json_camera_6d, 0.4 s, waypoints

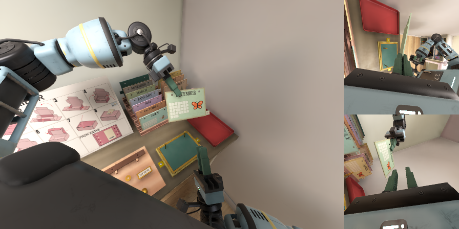R 91 112 355, -12 -99 12, 7 -13 -99, 22. L 18 -82 426, 58 76 29, 26 16 -95, 3. Base. Head 22 47. Camera 516, 0 -68 -73
{"right": {"position": [0.091, 0.112, 0.355], "rotation": [-0.990, 0.110, -0.088, 0.073, -0.131, -0.989], "gripper": 0.022}, "left": {"position": [0.018, -0.082, 0.426], "rotation": [0.769, -0.631, 0.100, 0.259, 0.165, -0.952], "gripper": 0.003}, "base": [0.000, 0.000, 0.000], "head": [0.382, 0.820]}

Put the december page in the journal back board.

{"right": {"position": [0.092, 0.113, 0.355], "rotation": [-0.990, 0.109, -0.088, 0.073, -0.131, -0.989], "gripper": 0.022}, "left": {"position": [0.020, -0.028, 0.376], "rotation": [0.800, -0.583, 0.139, 0.108, -0.088, -0.990], "gripper": 0.000}, "base": [0.000, 0.000, 0.000], "head": [0.380, 0.820]}
